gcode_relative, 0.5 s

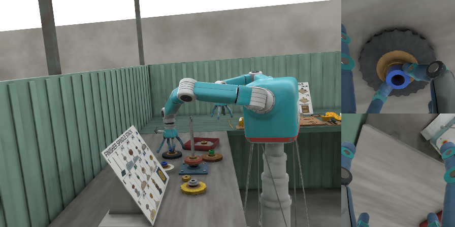R 394 -352 915, 1 0 -100, 1 100 0, 126, tips 0 -73 123, 73 0 123, 0 72 123, -72 0 123. L 542 185 821, 0 0 -100, 72 -69 0, 21, tips 0 17 122, 83 0 119, 0 -18 121, -75 0 122. Base. Camera -199 1695 1324, 43 -89 -17, -90 -42 -7

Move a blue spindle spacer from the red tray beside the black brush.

T2 G91 G1 X0.0 Y0.2 Z2.1 A0.0 B0.1 C1.8 S33.1
T2 M100 (thumb) 0.0 23.6 8.9
T2 M100 (index) 0.5 0.0 -0.5
T2 M100 (middle) 0.0 -31.6 15.3
T2 M100 (ring) -2.4 0.0 -0.7
